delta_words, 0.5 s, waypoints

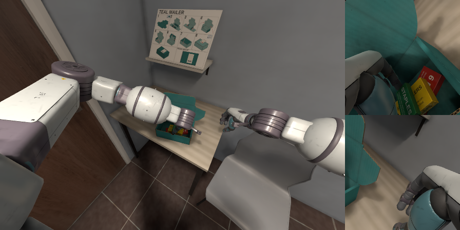R 288 484 419, -13 97 18, 7 -18 98, 26, tips 21 35 153, 30 81 155, 6 81 154. L 23 586 498, -38 92 12, -29 1 -96, 41, tips 21 -16 153, 22 -99 155, 9 -56 78. Base. Head 18 44. Camera 1425, 0 69 72, 100 0 0

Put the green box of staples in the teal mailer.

R right 1 down 1 close 1t500500500i500500500m500500500 L down 2 close 15t501488499i501512499m500501501 B500500500
